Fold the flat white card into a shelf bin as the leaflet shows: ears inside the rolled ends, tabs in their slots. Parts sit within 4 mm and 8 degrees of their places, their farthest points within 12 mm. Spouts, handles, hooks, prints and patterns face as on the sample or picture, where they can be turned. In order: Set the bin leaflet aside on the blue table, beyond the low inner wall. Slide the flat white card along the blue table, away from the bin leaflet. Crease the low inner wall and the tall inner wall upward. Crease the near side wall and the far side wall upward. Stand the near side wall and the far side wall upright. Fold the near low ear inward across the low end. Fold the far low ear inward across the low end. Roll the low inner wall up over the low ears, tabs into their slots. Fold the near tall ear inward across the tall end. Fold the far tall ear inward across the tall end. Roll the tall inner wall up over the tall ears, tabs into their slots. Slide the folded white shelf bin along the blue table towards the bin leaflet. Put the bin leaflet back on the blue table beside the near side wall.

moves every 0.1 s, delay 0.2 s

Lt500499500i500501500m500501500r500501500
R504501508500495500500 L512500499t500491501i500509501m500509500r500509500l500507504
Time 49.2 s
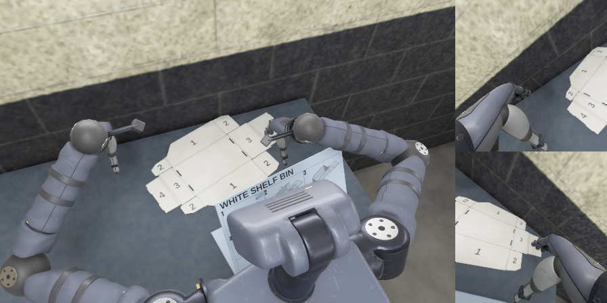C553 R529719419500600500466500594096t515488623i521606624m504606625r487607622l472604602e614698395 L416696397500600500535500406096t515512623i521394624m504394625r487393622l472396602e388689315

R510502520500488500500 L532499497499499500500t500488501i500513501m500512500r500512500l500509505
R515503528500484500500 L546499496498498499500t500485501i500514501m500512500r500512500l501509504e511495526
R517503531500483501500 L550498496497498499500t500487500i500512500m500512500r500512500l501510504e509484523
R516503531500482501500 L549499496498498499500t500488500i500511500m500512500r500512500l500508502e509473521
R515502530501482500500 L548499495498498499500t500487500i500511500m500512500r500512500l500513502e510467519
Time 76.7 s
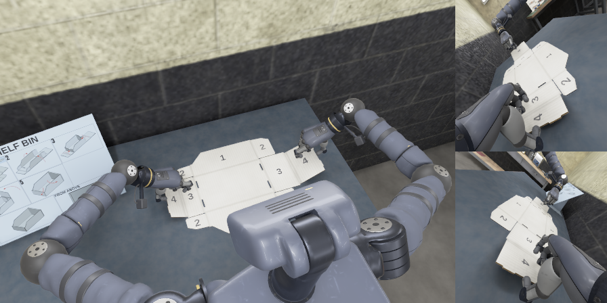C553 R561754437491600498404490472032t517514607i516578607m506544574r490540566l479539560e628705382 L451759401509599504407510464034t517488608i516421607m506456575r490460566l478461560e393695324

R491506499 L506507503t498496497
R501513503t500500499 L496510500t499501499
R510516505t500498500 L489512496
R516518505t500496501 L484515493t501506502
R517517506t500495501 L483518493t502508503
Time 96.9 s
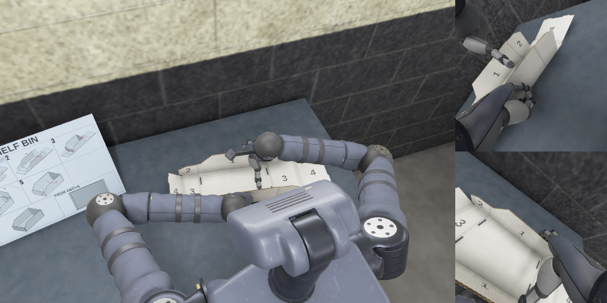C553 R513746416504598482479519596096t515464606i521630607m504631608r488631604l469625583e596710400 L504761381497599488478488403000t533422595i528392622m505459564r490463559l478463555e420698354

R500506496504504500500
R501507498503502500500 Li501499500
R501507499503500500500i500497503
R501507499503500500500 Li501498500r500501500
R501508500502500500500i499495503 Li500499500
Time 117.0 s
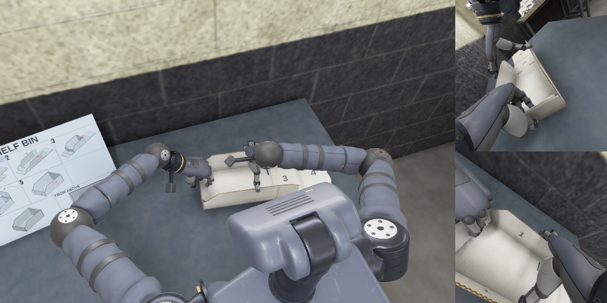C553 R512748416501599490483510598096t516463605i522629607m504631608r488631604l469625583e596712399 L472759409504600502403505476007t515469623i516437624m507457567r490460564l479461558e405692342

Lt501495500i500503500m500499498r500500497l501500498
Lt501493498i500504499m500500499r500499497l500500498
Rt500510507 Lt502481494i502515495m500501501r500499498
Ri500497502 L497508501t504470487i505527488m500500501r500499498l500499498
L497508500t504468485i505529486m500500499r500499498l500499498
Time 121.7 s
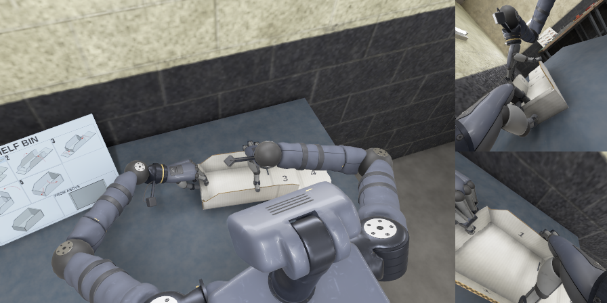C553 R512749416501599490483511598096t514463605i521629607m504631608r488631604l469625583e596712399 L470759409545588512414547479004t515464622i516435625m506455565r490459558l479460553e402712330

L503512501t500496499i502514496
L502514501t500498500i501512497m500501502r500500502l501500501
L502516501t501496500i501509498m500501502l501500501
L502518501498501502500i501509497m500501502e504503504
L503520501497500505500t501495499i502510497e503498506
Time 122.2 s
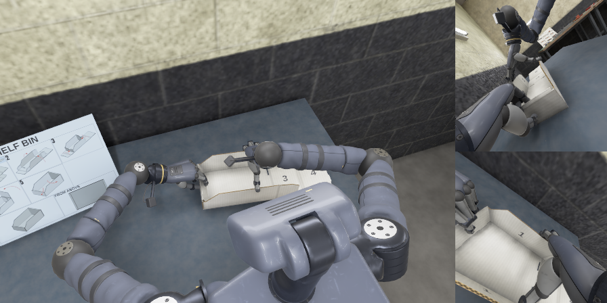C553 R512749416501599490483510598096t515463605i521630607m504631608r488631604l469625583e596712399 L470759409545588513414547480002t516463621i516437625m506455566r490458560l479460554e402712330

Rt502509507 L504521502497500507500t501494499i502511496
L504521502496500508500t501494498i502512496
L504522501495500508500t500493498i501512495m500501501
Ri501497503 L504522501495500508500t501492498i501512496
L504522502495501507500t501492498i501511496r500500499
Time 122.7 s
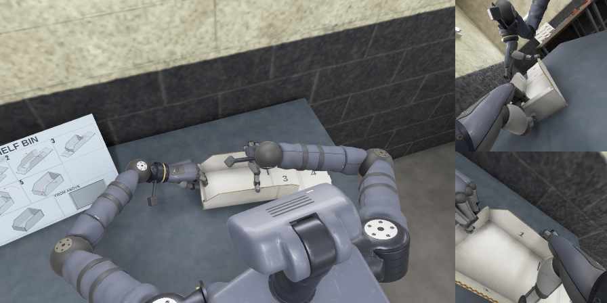C553 R512749416501599490483510598096t515463605i521630607m504631608r488631604l469625583e596712399 L470759409537592512410539479000t516461621i517440624m506455566r490458560l479460554e401707332

L504522502495501507500t501491498i502512496m500502500l500500499
L504522502495500508500t501490497i502513495
L504521501495500507500t501489497i502514494
L504522501496500506500t502488496i503515493r500500499
L503522501t502487495m500501501
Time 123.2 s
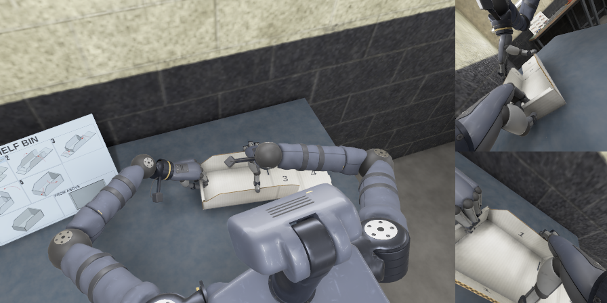C553 R512748416501599490483510598096t515463605i521630607m504631608r488631604l469625583e596712399 L470760409526596509406527478000t516460620i516441624m506455565r490458559l478460554e402703335

Lt502486495i503516493l500499499
L503522501496501501500t502485494i502517492m500501501
Lt502484494i502518492r500499499
Rt501509507 Lt502483493i503519491
Lt502487495i503515494m500501501
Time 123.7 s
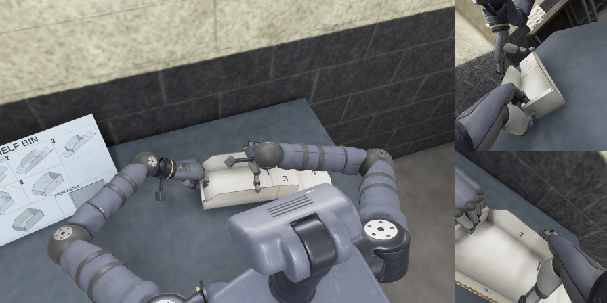C553 R512748416501599490483510598096t515463605i521630607m504631608r488631604l469625583e596712399 L470760409522597509405524478000t516460620i516442623m506455564r490458558l478459553e402702336

L502521501496500502500t501495498i501505498m500500501r500501500
L501521501496500503500t500501500i500499500
Ri500497502 L501520501496501504500t500502500i499498500
R500508504501500500500 L500519501496501505500t500503501i500497500
R500502505497501499500 L500519501496500504500t500504501i500496500m500500502
R499494507493501498500 L500519501496500504500t499515503i499490501m500501505r500501504l500500502
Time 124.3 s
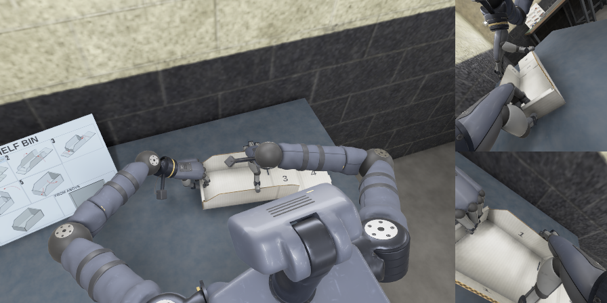C553 R513748416501599490483510598096t515463605i521630607m504631608r488631604l469625583e596712399 L470760409519598507405520478000t516462620i516440624m506454562r490458558l478459553e403700337

R499487510490500498500i500497501 Lt499520504i499489501m500502508l501502505
R500483511489500498500t500501501i500499500 L499515501497500504500i499491501m500502512
R502481508493498499500t499494496i500502499 L499506500496500505500t500506502i500495501m500501517r500500502l500500503e503492506
R507479506498495500500t499493495i500503499 L500495500496500505500m500500517r500500502l500500502e502484507
R520480504502490500500t499494496i500502499 L501483499m500499513r500500502
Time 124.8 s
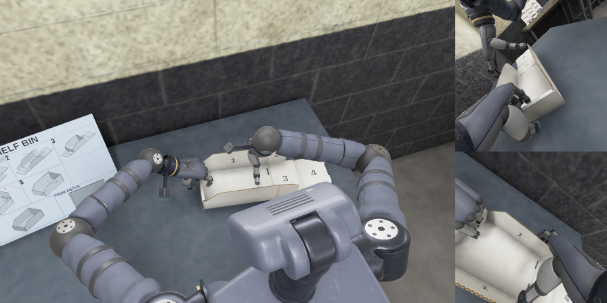C553 R513742418504597475484525595096t516471612i521627608m504631608r488631604l469625583e593708401 L470760410514599506404515477024t515481624i515428625m506457565r490459562l479461557e403697338

R531482500504485501500 L502473499m500498509r500500502
R533488495504482501500t500499499 L502469499499500501500m500500501r500500502l500500501
R530494493503481501500e540489483 L505473500499500502500m500501497
R527498492502482501500t500500499 L514483503498498507500m500501495
R525499491502482501500 L522493504497495512500e517472522
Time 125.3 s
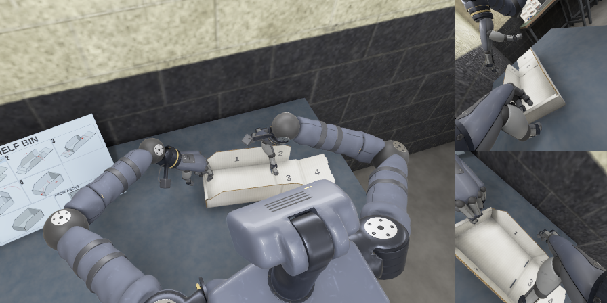C553 R525733418509598481461521590096t515464607i521630607m504631608r488631604l469625583e610702396 L471749409510599503403510477025t515481625i515426625m506456581r490459565l478460559e402689339

R525499488501481502500 L527501504496494514500m500501498e523472524
R525499486501481502500 L526508503497495512500m500500498e525480523
R523500484501482501500 L522516502498496509500
R521500484501482501500 L516519502499497506500
R521500484501481501500e528483472 L509513501499498502500m500500499
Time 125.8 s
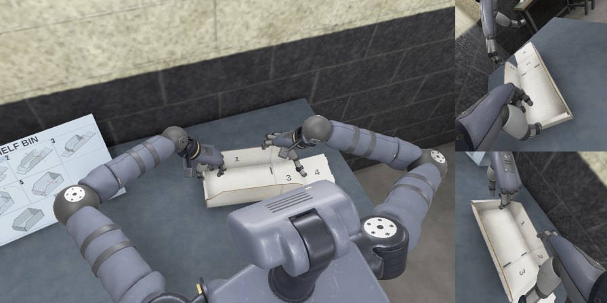C553 R539733413512599488432517572096t515464606i521630607m504631608r488631604l469625583e628698384 L482748411490599497405490470024t515481625i515426625m506457576r490459566l478460559e413678351

R522502484501481502500
R524503483501482502500 L500501499
R525504483501482502500
R525504483501482502500
R526506482501481502500
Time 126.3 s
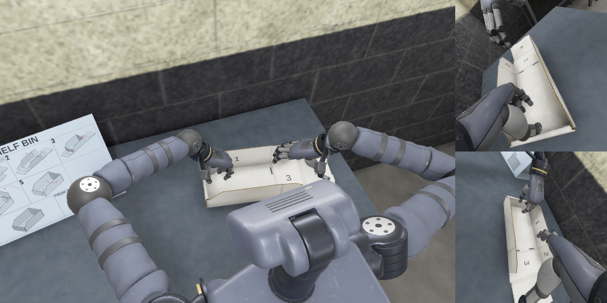C553 R551733404512599494412513545096t515464606i521630607m504631608r488631604l469625583e642688368 L485752411487599495407486467024t515481625i515426625m506457575r490459566l478460559e416678353

R527509480500481503500
R525509480500483503500
R516506487500489502500
hold
hold
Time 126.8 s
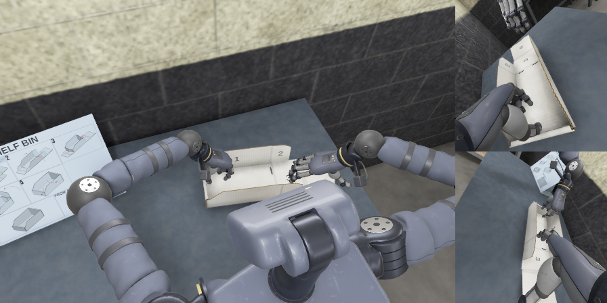C553 R564737395508600499401508515096t515464606i521630607m504631608r488631604l469625583e650676351 L485752411487599496406486467024t515481625i515426625m506457575r490459566l478460559e416678353

hold
hold
hold
L500500499
R500500499 L500500499
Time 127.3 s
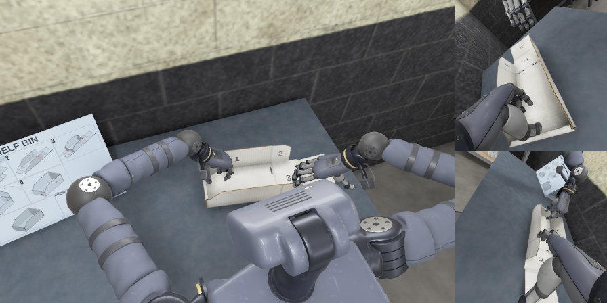C553 R565737394508600499401508513096t515464606i521630607m504631608r488631604l469625583e650676351 L485752411487599496406486467024t515481625i515426625m506457575r490459566l478460559e416678353

L500500499
hold
hold
hold
Lt503498500i500496500
Lt527485498i500481499m499498514r500501504l501501501
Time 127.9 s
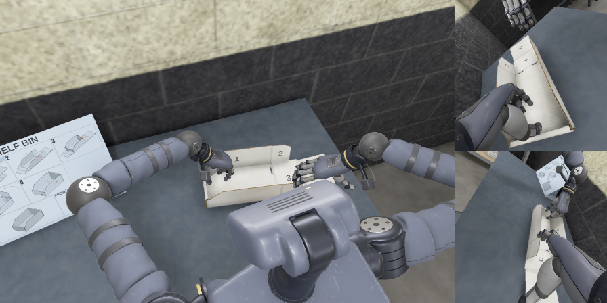C553 R565737394508600499401508513096t515464606i521630607m504631608r488631604l469625583e650676351 L485752411487599496406486467024t515481625i515426625m506457575r490459566l478460559e416678353

Lt548465487i504460493m498475543r499496529l500501514
Lt548446470i507443478m497424546r495458553l493482539
Lt522437457i508457478m499395510r491405533l483439538
Lt494448461i507478485m500418482r492404500l478420510
Lt485470478i505491492r499445482l488438486
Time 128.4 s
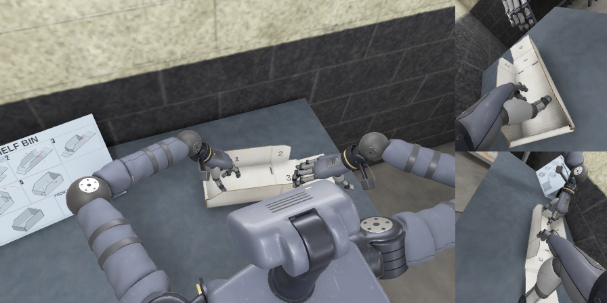C553 R565737394508600499401508513096t515464606i521630607m504631608r488631604l469625583e650676351 L485752411487599496406486467036t573427596i522368608m503384626r484417621l472441601e416678353

R500500500 Lt493491493i503494495m501497497l498482491
Lt499504505i502503503m500519513r501502502l501498498
Lt494512514i503512511m500575519r503545518l503520512
Lt484517517i502525518m501603481r506591498l511560506
Lt475517513i502520513m501581445r507590457l517576476
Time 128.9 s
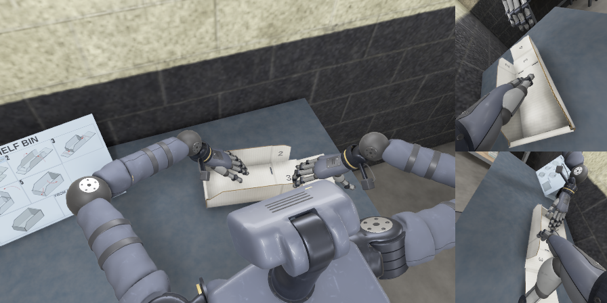C553 R565737394508600499401508513096t515464606i521630607m504631608r488631604l469625583e650676351 L485752411487599496406486467017t559404582i528365606m504379622r483374612l461388595e416678353

Lt480513509m501535447r504550438l513554453
Lt489506502i500509504l508517459
Lt497502499m500500493l503501484
Lt499501498m500499495l501499495
Rt503502502i500501499 Ll500499497
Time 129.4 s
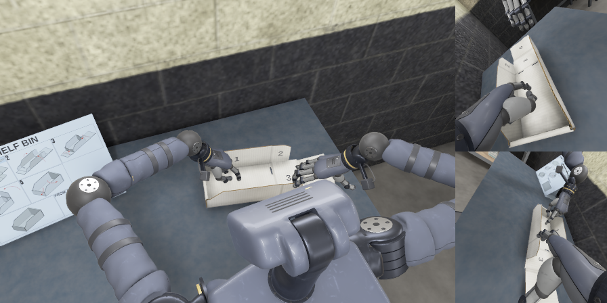C553 R565737394508600499401508513096t515464606i521630607m504631608r488631604l469625583e650676351 L485752411487599496406486467000t533421595i529389620m505461568r490462559l478463557e416678353

Rt530521511i501504497m500503500r499501500
Rt558553507i503508495m500507501r498505499l499500500
Rt562584488i504509494m500518496r497507498l496499501
Rt531600466i504509493m500516495r496510495l493498502
Rt489589460m500512494r497506497l492498501
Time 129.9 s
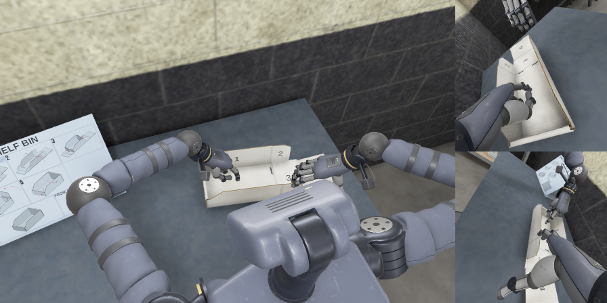C553 R565737394508600499401508513096t573513613i524638602m504641608r486636603l468625584e650676351 L485752411487599496406486467000t533422594i529390621m505460564r490462559l478462554e416678353

Rt473556473i501503497
Rt482522489i501500500m500499502r499502499l498500500
Rt489502505i501493508m500481515r500495505l500499501
Rt489491514i502485514m500424521r502456522l502481515
Rt483484518i502474520m501394483r506407504l510437515
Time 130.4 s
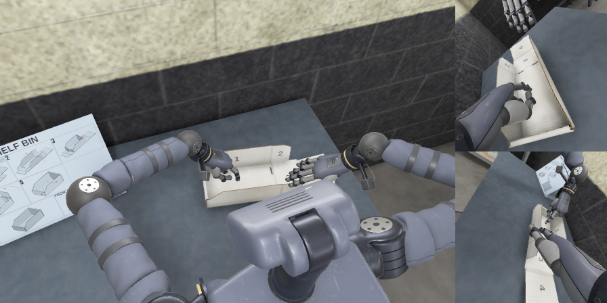C553 R565737394508600499401508513029t562600575i527642599m504647608r483642600l460623585e650676351 L485752411487599496406486467000t533422594i529390621m505460564r490462559l478462554e416678353

Rt477483514i501476515m501416446r507406457l516418483
Rt481488506m501464447r505445439l513441456
Rt489493502i500492504m500495475l509479457
Rt496497499m500500493
Rt499497501m500501495r500501496l501500494
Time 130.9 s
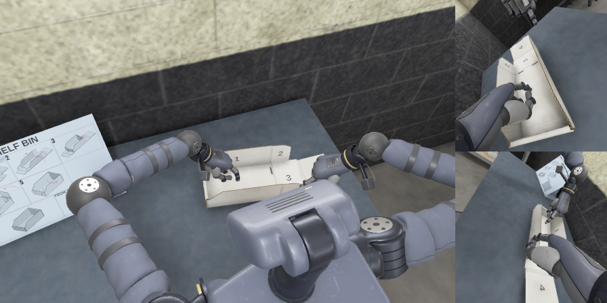C553 R565737394508600499401508513000t534581594i529612620m505539569r490537563l477537561e650676351 L485752411487599496406486467000t533422594i529390621m505460564r490462559l478462554e416678353

R500501502i500499500m500501496l500500497 L501502501500500501500
R501504507500498499500 L504508503500500502500
R501506510t500499500 L507514504499501502500
R501508510500499500500 L508516505499501502500
R500509507 L506515505
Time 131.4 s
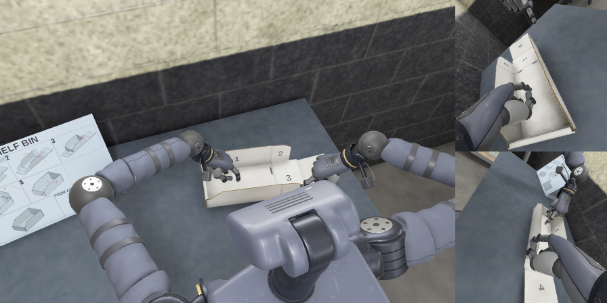C553 R565738397509600499401509511000t533578595i529610621m505540564r490538559l478537554e649677353 L486755412485599495407484468000t533422594i529390621m505460564r490462559l478462554e418680355

R500510505 L503515502500500501500
R500511504 L500514500
R500512503 L498512500
R500512501 L497511500
R500512501 L496514499
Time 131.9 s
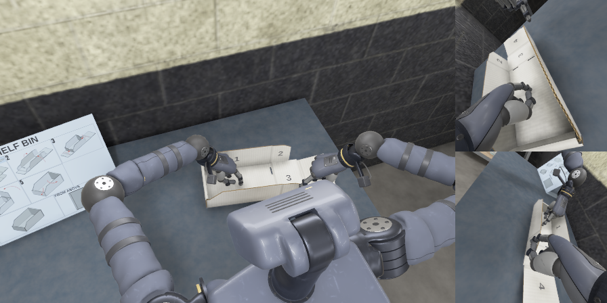C553 R565744399509600499401509511000t533578594i529610621m505540564r490538559l478537554e649680356 L488762413484599495407483468000t533422594i530389621m505460564r490462559l478462554e421684356

R500510506500499500500 L497515499i498502501
R499506515 Li498502501
R496502525498498500500
R491501532496497500500 L499513499i498503502
R484501533496496501500 Li498504502
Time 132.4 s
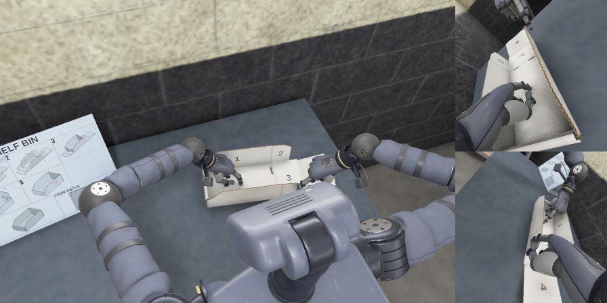C553 R564748404509600498401509510000t533578594i529610621m505540564r490538559l478537554e647684360 L487763413488599496406488468000t533422594i530386619m505460564r490462559l478462554e419687355

R476501530496495501500
R469501522495495500500e473525535 Li497506503
R465501513495496500500i499502499e472520532 Li497507503
R465501502495496500500e475516526 Li497508503
R468502492496496500500i499504499e480512519 Li497508503
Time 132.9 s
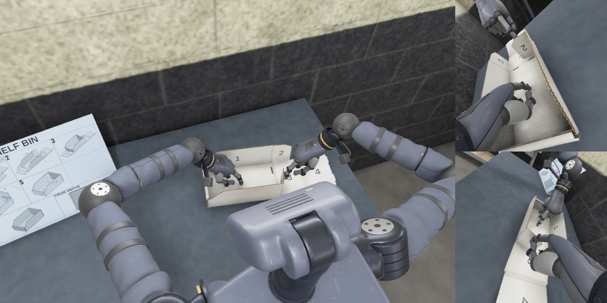C553 R551748416508599490400508500000t533578594i529607622m505540564r490538559l478537554e635698377 L487763413489599496406488468000t533422594i529387620m505460564r490462559l478462554e419687355

R475502485496496500500 Li497508503
R483501481496496500500i500504499 Li497509504
R490501483497497500500
R495501490498498500500i501503499 Li497510504
R500494501
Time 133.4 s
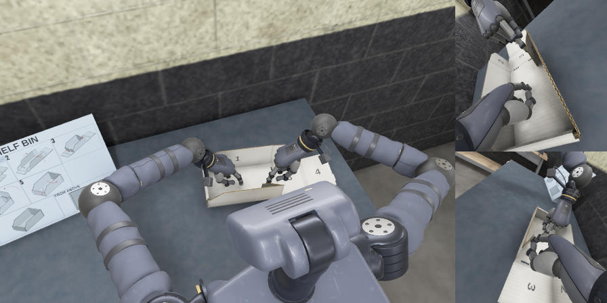C553 R540748408510598484401509493000t533578594i527610622m505540564r490538559l478537554e628702383 L488763413489599496406488468000t533422594i529387621m505460564r490462559l478462554e419687355

R505478514i503504498 Li497510503
R512470526502503500500i503501498 Li497510503
R520478534506508500500
R525490537508511500500i500498501
R526496539509512499500i500498501 Li497511504
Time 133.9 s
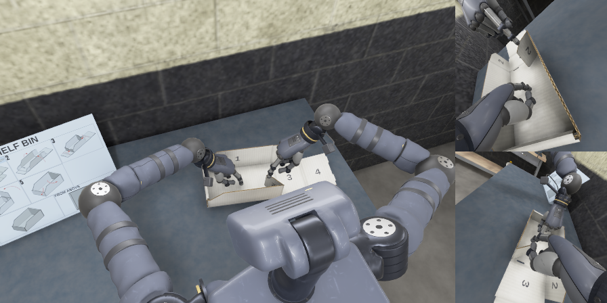C553 R544739416509599487400509498000t533578594i529612620m505540564r490538559l478537554e629698383 L488763413489599496406488468000t533422594i529388621m505460564r490462559l478462554e419687355

R523499541508512499500 Li497512504
R520501543506511499500
R517505545504508499500
R512510548 Li498512504
R508518538501501500500 Li498513504
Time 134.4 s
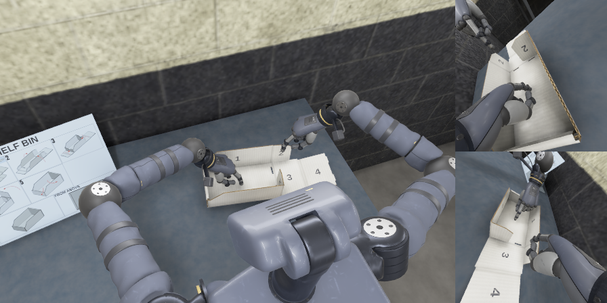C553 R556738437508600498402509518000t533578594i529610621m505540564r490538559l478537554e630697382 L488763413489599496406488468000t533422594i529388621m505460564r490462559l478462554e419687355

R504526515
R503525494e507501493
R503515483500501500500 Li497513504
R502504477500503500500 Li497514504
R498502470500505500500i500499501
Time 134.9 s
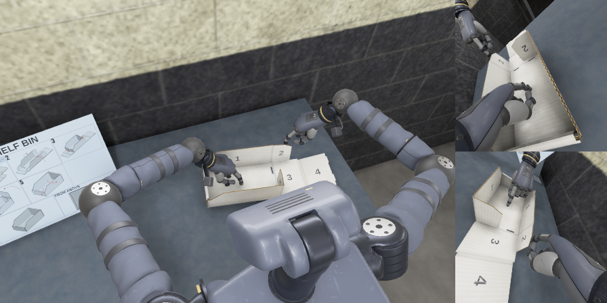C553 R559747443508600498402508520000t533578594i529610621m505540564r490538559l478537554e629699382 L488763413489599496406488468000t533422594i529389621m505460564r490462559l478462554e419687355

R492502466500506500500
R484502466499506500500
R475501472499507500500
R468501482500507500500 Li497514503
R464501492500507500500
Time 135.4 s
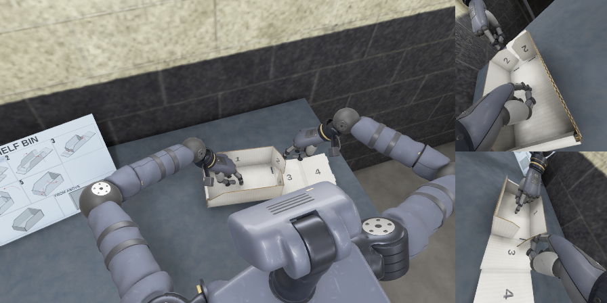C553 R553748426508600497405508531000t533578594i528608622m505540564r490538559l478537554e636696376 L488763413489599496406488468000t533422594i529390621m505460564r490462559l478462554e419687355

R465501502499506500500
R470501511499506500500i501502499 Li497515504
R476501517500506500500i501503499
R483500516500505500500
R491500512i501504498
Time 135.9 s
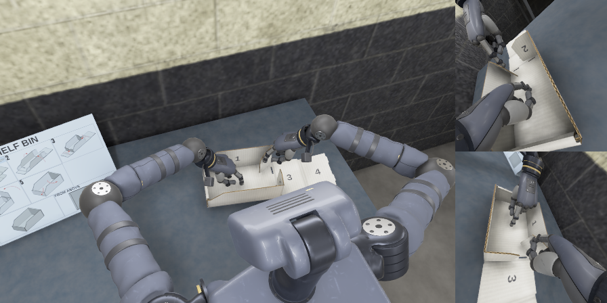C553 R537748427508600496410509542000t533578594i529608622m505540564r490538559l478537554e626702385 L488763413489599496406488468000t533422594i529390620m505460564r490462559l478462554e420687355

R499494503
R507479490 Li497516505
R516472485501497500500i499502499
R525479490501491501500i499501500
R532491497501486503500i499499501 Li497515505
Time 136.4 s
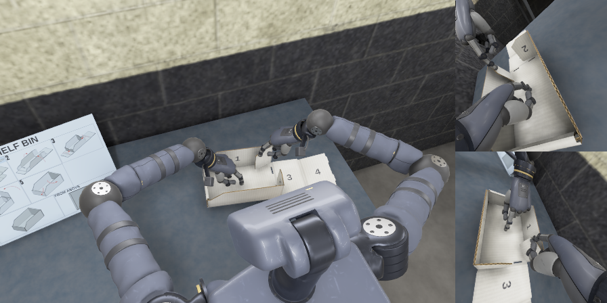C553 R538740425508600497410508543000t533578594i530611620m505540564r490538559l478537554e627700384 L488763413489599496406488468000t533422594i529390621m505460564r490462559l478462554e420687355

R536498503500484504500
R539502506500485504500i500498501
R543506506500488504500i500499500 Li497516505
R546510505501491504500
R547513505501493504500 Li497515504
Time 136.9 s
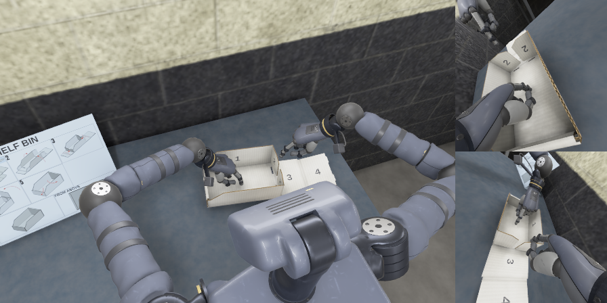C553 R557738426501600500402501519000t533578594i529610621m505540564r490538559l478537554e639693372 L488763413489599496406488468000t533422594i529390621m505460564r490462559l478462554e419687355

R546515506500494504500 Li498514504
R545517506500495504500
R544519506500495505500 Li498514504
R544521507500494506500
R543525507500493507500
